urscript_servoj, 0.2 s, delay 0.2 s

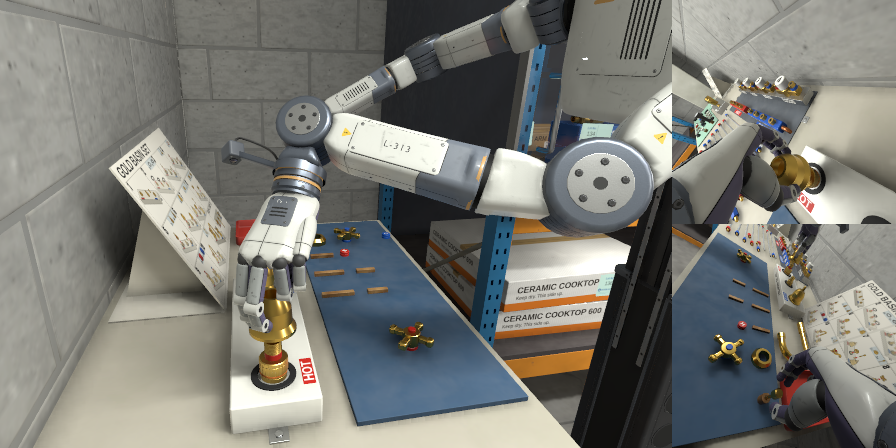R joints 57 65 -85 65 132 -50 -86, 522 -451 82, 0 0 -100, 49 87 0, 30, tips 15 24 125, 23 70 125, 6 69 126, -10 41 66, -22 40 59. L joints 46 -1 -36 61 -13 -101 84, 659 131 138, -3 2 -100, -50 -87 0, 40, tips 14 -17 125, 24 -72 125, 7 -73 125, -10 -43 56, -22 -41 51. Torso joints 900. Base. Camera 680 586 416, -20 -92 -35, -98 21 2
servoj([0.9869, 1.1410, -1.4877, 1.1341, 2.2958, -0.8711, -1.5088]) # right
rq_move(176) # right
set_thumb([0.015, 0.024, 0.125]) # right
set_index([0.023, 0.070, 0.125]) # right
set_middle([0.006, 0.069, 0.126]) # right
set_ring([-0.010, 0.041, 0.066]) # right
set_little([-0.022, 0.040, 0.059]) # right
servoj([0.7990, -0.0163, -0.6311, 1.0695, -0.2245, -1.7612, 1.4747]) # left
rq_move(148) # left
set_thumb([0.014, -0.017, 0.125]) # left
set_index([0.024, -0.072, 0.125]) # left
set_middle([0.007, -0.073, 0.125]) # left
set_ring([-0.010, -0.043, 0.056]) # left
set_little([-0.022, -0.041, 0.051]) # left
set_torso([0.900])
set_base([0.000, 0.000, 0.0000])

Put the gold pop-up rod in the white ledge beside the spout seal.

servoj([0.9682, 1.1256, -1.4807, 1.1116, 2.3049, -0.8664, -1.5285]) # right
rq_move(222) # right
set_thumb([0.015, 0.034, 0.125]) # right
set_index([0.023, 0.062, 0.125]) # right
set_middle([0.006, 0.058, 0.126]) # right
set_ring([-0.010, 0.041, 0.067]) # right
set_little([-0.021, 0.040, 0.059]) # right
servoj([0.7746, -0.0338, -0.6445, 0.9588, -0.2341, -1.6527, 1.5259]) # left
rq_move(188) # left
set_thumb([0.016, -0.041, 0.120]) # left
set_index([0.022, -0.060, 0.122]) # left
set_middle([0.007, -0.062, 0.122]) # left
set_little([-0.021, -0.041, 0.051]) # left
set_base([0.000, 0.000, 0.0002])
